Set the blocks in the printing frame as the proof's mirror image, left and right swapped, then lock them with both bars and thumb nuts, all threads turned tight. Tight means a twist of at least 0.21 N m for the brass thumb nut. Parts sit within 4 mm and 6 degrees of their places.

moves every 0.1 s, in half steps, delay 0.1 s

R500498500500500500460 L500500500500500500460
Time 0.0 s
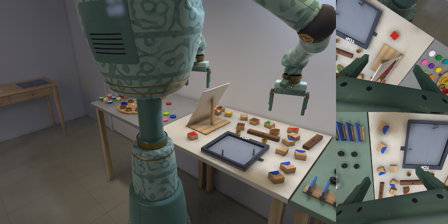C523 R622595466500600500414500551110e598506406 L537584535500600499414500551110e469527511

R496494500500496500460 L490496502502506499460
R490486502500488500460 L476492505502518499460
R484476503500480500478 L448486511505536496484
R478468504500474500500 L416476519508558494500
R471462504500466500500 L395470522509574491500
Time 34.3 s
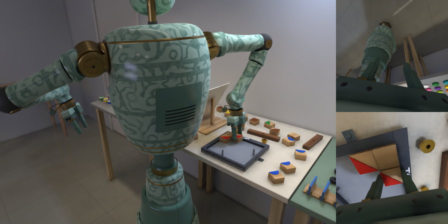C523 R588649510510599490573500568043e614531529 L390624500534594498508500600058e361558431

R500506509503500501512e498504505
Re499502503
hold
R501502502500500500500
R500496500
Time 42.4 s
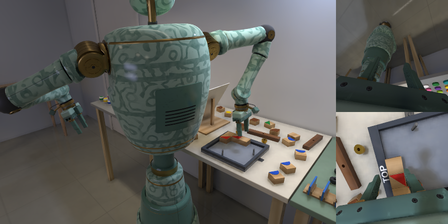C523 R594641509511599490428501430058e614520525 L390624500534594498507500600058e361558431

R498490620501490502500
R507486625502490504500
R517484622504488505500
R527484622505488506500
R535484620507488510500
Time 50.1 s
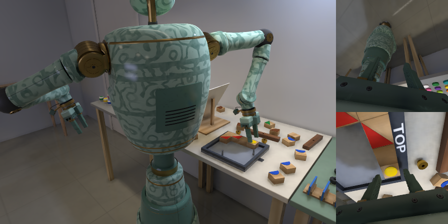C523 R603642495519596480573500568058e614525528 L390624500534594498507500600058e361558431

R479496569501512502500
R473498598503518503500
R477498614503524503500
R488498618503526503500
R502500620506530504500
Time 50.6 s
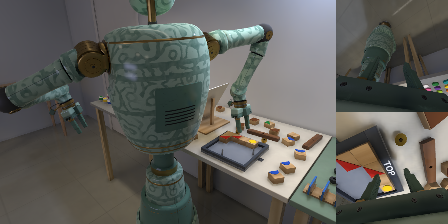C523 R597641518514597479583500556058e613520528 L390624500534594497507500600058e361558431

R515500619509534505500
R527500615511538504500
R533502615511542504500
R538500612512544503500
R542498611514548502500
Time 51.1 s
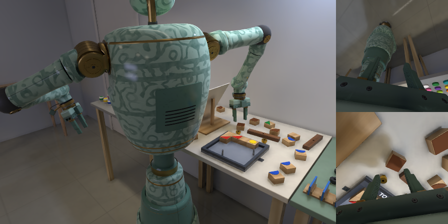C523 R605641554503599486598500520058e612522531 L390624500534594498507500600058e361558431

R540498611516552501500
R537498613517554499500
R525500616520558495500
R514500617522562494500
R494500617522564490500
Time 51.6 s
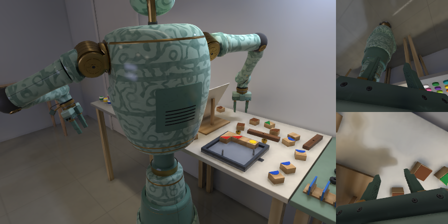C523 R613641586501600502595500468058e610532536 L390624500534594497507500600058e361558431

R477502612521564488500
R455504609518562487500
R441506602516558486500
R431512593515554484500e441558558
R429518581512546483500
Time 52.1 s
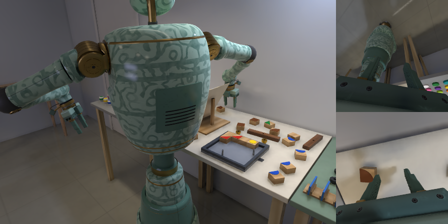C523 R600643614516598512563500422058e599548548 L390624500534594497507500600058e361558431

R442520560508532488500
R459522534505518491500
R479514516505508496500
hold
hold
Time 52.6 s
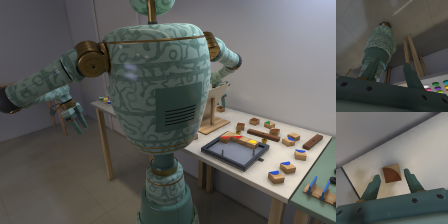C523 R591646623524596513549500413058e589556555 L390624500534594497507500600058e361558431

hold
R502516499499502498500
R502530499499504498500
R500528500
R500518500502500499478
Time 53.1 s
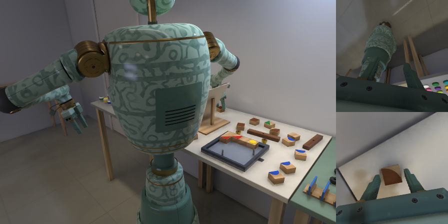C523 R591651623525596512548499412058e586558556 L390624500534594497507500600058e361558431

hold
R502502499
hold
R500500500
R500490500
R500478500500500500490
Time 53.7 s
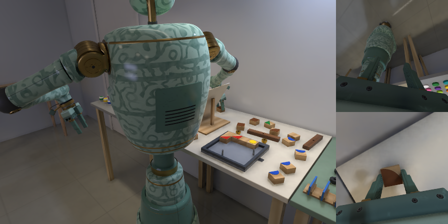C523 R591652623525596513548500412043e585559556 L390624500534594497507500600058e361558431

R500456500
R501440497
R510446489499504503500
R523462474498510505500
R540474449495520509500
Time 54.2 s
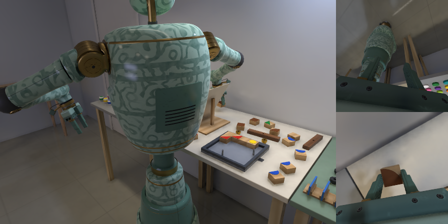C523 R593640622524596512546500411043e594551553 L390624500534594497507500600058e361558431

R555480424495528513500
R559484407494538516500
R554488396494548516500
R542492390498558514500
R528492388499566512500
